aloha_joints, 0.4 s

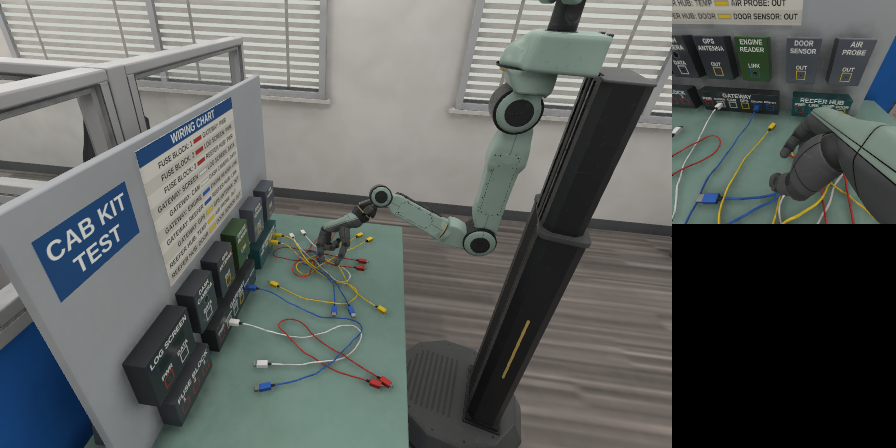R joints -10 -6 120 23 -73 19, 503 205 97, -7 54 -84, 100 7 -4, 16, tips 20 31 149, 20 81 150, 8 52 89, -14 49 80. Torso joints 696. Base. Camera 145 1074 816, 31 -79 -53, -92 -39 4
[-0.173, -0.108, 2.086, 0.404, -1.272, 0.333, 0.14, 0.020, 0.031, 0.149, 0.020, 0.081, 0.150, 0.008, 0.052, 0.089, -0.014, 0.049, 0.080, 0.696, 0.000, 0.000, 0.000]

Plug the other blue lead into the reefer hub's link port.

[-0.166, -0.073, 2.025, 0.599, -1.378, 0.069, 0.14, 0.020, 0.031, 0.149, 0.020, 0.081, 0.150, 0.007, 0.052, 0.089, -0.014, 0.049, 0.080, 0.696, 0.000, 0.000, 0.000]
